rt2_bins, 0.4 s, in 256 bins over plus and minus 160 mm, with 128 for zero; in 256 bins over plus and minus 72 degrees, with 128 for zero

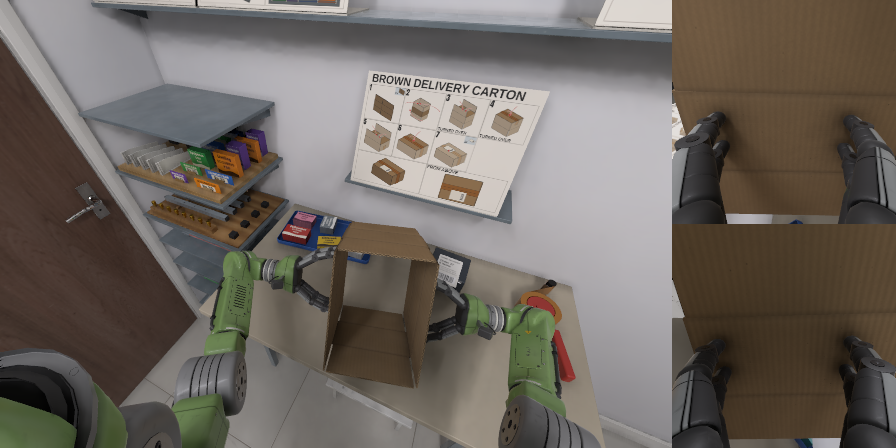R 497 -125 185, -1 100 -1, 53 1 85, 126, tips 18 -74 146, 18 75 146, -18 75 147, -18 -74 147. L 514 96 219, 2 -100 0, -52 -1 -85, 126, tips 19 74 146, 18 -74 147, -18 -74 146, -18 74 146. Base. Camera 114 15 789, 72 14 -68, 19 -98 0

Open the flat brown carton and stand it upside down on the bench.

0 128 160 137 127 173 127 0 128 128 128 128 128 128 128 128 128 128 128 128 139 159 127 128 172 127 0 127 129 128 128 128 128 128 128 129 128 128 127 128 128 128
